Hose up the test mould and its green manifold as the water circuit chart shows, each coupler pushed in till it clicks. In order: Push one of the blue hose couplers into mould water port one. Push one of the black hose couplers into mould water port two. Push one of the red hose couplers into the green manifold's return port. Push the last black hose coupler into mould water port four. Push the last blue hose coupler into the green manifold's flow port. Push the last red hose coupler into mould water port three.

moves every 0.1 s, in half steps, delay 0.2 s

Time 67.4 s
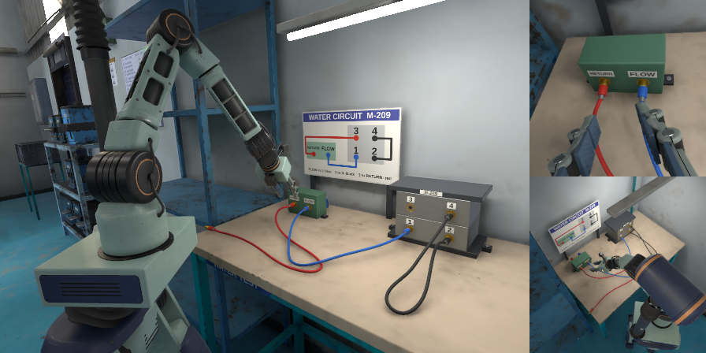C512 R513570511525571566594500465046e447450444

R458482486498462502500
R456486486500462500500
R457490488500460500500
R457494488498462502500
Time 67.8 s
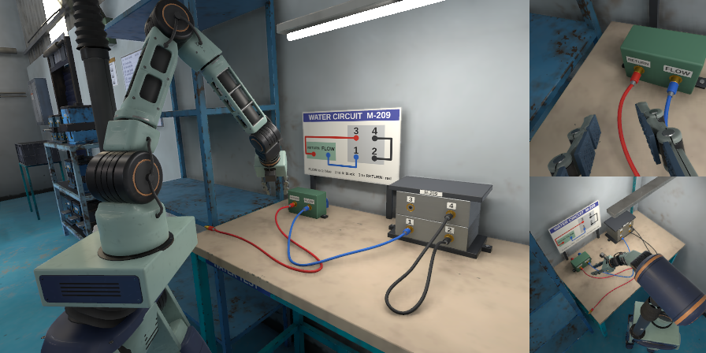C512 R503566508505572570600499494046e449447439

R456500486498462502500
R452506487500460500500
R454510487500462500500
R457512488500462500500
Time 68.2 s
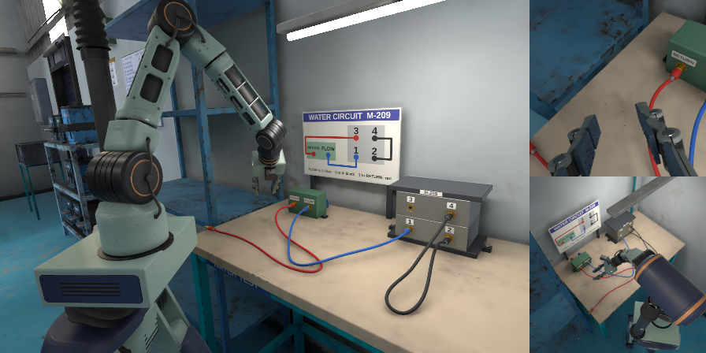C512 R493566505484572567597500523046e451448439

R457516488498462500500
R458518486498462500500
R458520486500460500500e511520527
R458522486500462500500e509522531
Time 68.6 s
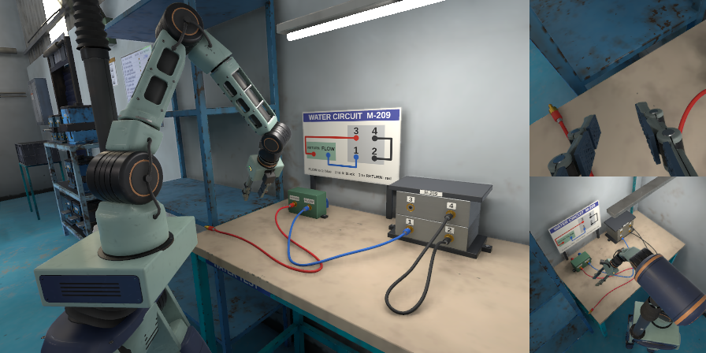C512 R484569502466573559587500550046e454450442

R459522488498462500500
R456524486498462500500
R452530485500464500500
R446536484500468500500
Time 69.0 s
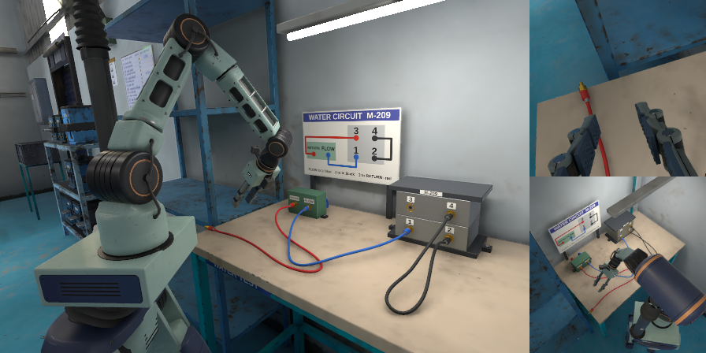C512 R473575499449573545566500575046e456455448

R450534485500476500500
R463528488500486500500
R479516494
R492506497
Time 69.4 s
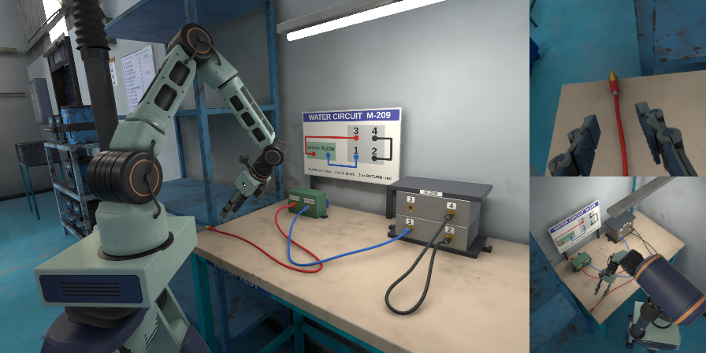C512 R463581496442573536553500585046e457458452

hold
hold
hold
R493506507500500500488
R482512516500502500500
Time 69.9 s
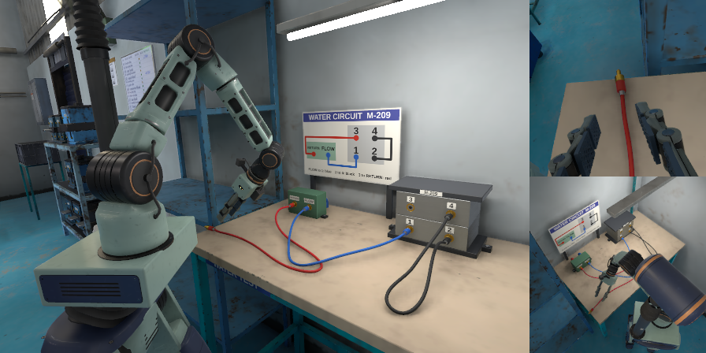C512 R463582496442573536553500585046e457458452

R463524528500504500500
R450534539500506500500e479514526
R446540542500508500500
R448542538500508500500
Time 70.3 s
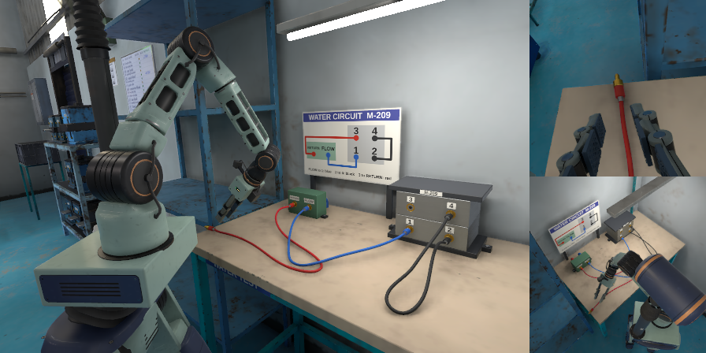C512 R457586501443573538555500584034e454460456

R463538528
R480532516
R489526509
R492520505
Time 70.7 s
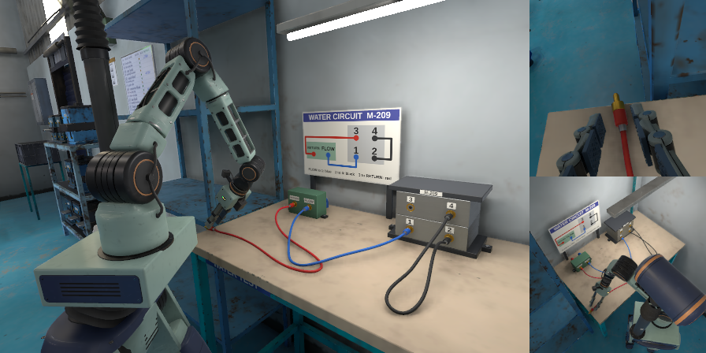C512 R448594508444573540558500581034e453465461

R496510502
hold
hold
R498506500500500498490
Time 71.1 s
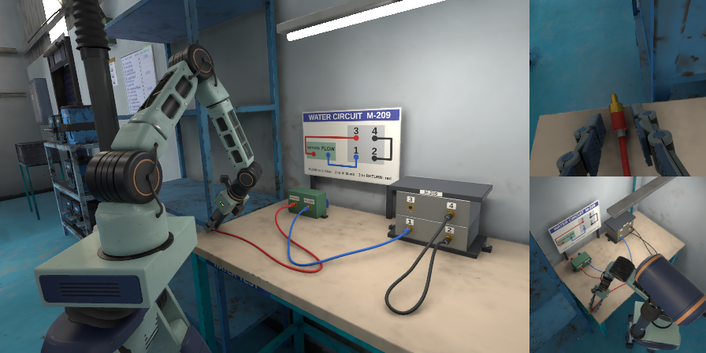C512 R446597509444573540558500581034e453466463

R498506500500500498490
R500506502500500500490
R503504506500500500474
R502504504
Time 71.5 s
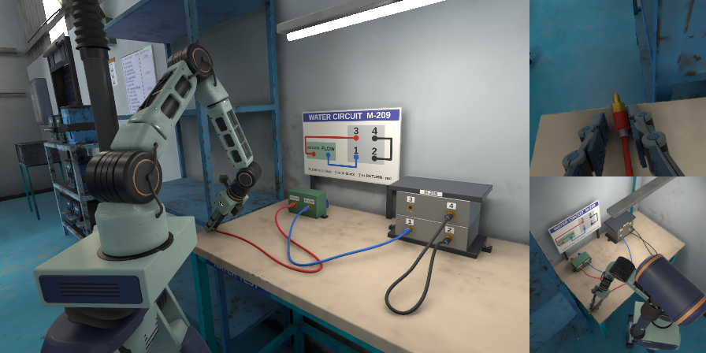C512 R446597509444573540558500581024e453467463

hold
hold
hold
hold
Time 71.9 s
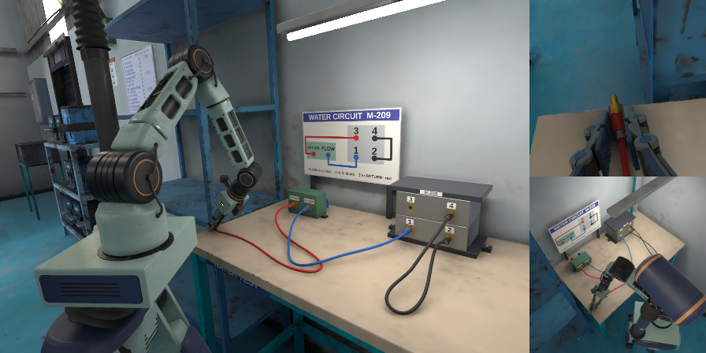C512 R446597509444573540558500581015e453467463

hold
R502492500
R506476499
R514448503e481468476
R521426504
R525412505500502500500
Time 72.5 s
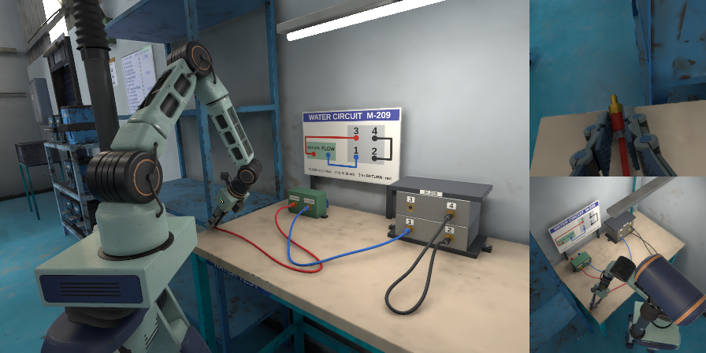C512 R448592509445573540558500581015e451463460

R530404503500506500500
R538404500500512500500
R546408497500518500500
R553416490500524502500e482462440
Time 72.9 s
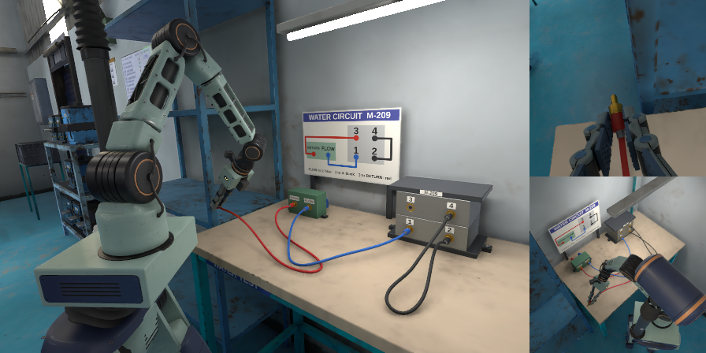C512 R455571510447574543563500578015e447451447

R561422486500530502500e482464440
R568432479500534500500
R578444474498536500500
R583456467498536500500
